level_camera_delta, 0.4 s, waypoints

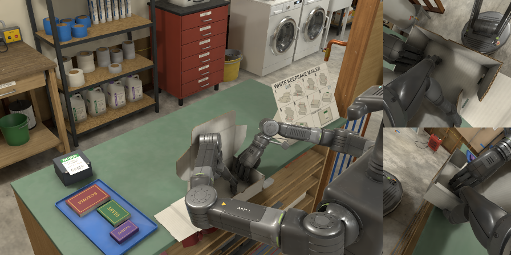R 250 989 1153, 1 100 0, -76 1 -65, 3, tips 15 44 121, 21 63 125, 4 63 125, -12 63 121, -28 63 109. L 99 974 1054, -39 92 -9, -89 -40 -23, 96, tips 15 36 106, 21 -130 107, 5 -130 108, -13 -131 104, -31 -125 83. Base. Camera 1869, 1 54 84, 100 -1 0

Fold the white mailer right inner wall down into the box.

R495499496504501495497t505530482i499480492m501490496r500495498l500498500 L498500500498499503499t499499501i500500501m495497500r500500500l500500500 B500500500
